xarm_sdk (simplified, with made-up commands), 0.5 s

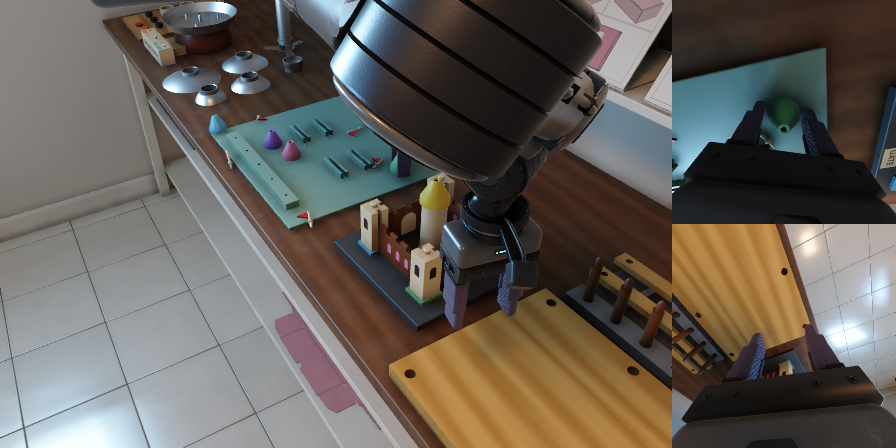R 300 -340 221, 0 0 -100, -99 -11 0, 57. L 371 291 23, 1 0 -100, -5 -100 0, 54. Base. Camera 67 -816 748, 11 78 -61, 98 -17 -4
right.set_servo_cartesian([300.3, -340.4, 221.4, -179.8, 0.0, -83.7])
right.set_gripper_position(519)
left.set_servo_cartesian([371.0, 291.1, 22.8, 179.9, -0.5, -2.8])
left.set_gripper_position(487)
base.move(0.0, 0.0, 0.0)

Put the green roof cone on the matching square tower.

left.set_servo_cartesian([370.6, 289.9, 31.3, 179.9, -0.5, -2.8])
left.set_gripper_position(335)
base.move(-0.1, 0.0, 0.0)
